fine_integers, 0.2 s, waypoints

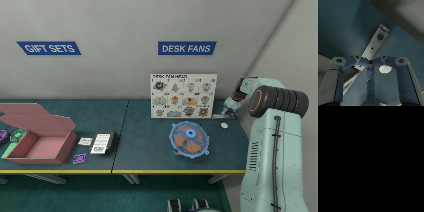R 574 -270 54, 0 0 -100, -100 -2 0, 10, tips 0 -14 132, 11 6 132, -11 6 132. Base. Camera 53 210 708, 67 0 -74, 0 -100 0
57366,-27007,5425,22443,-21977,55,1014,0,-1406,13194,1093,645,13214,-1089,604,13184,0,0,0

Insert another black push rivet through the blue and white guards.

55856,-22907,7625,23152,-21140,-42,0,0,-860,12883,472,225,12717,-445,306,12781,-1,-1,-1
